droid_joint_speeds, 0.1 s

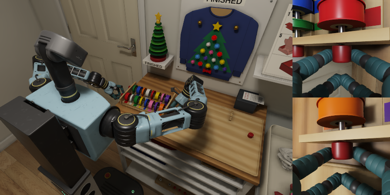R joints 83 46 -96 68 -60 97 -156, 465 -251 38, -46 36 -81, 88 3 -48, 18, tips 18 -16 130, 19 19 131, -19 5 126, -19 -5 126. L joints 93 63 -113 132 -133 46 -98, 454 126 38, 50 -35 -79, -85 -2 -53, 17, tips 19 17 130, 19 -16 131, -19 -5 130, -19 5 130. Torso joints 639. Base. Camera -218 -510 802, 63 40 -66, 51 -86 -4

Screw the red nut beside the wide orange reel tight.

[-0.05, -0.24, -0.02, -0.40, 0.06, 0.27, -0.05, 0.97, -0.001, -0.093, 0.059, 0.000, 0.145, 0.110, 0.000, 0.094, 0.075, 0.000, -0.094, 0.079, -0.19, 0.04, 0.02, 0.11, -0.62, 0.09, 0.28, 0.98, 0.000, 0.000, 0.000, 0.000, 0.000, 0.000, 0.000, 0.000, 0.000, 0.000, 0.000, 0.000, 0.001, 0.000, 0.000, 0.00]
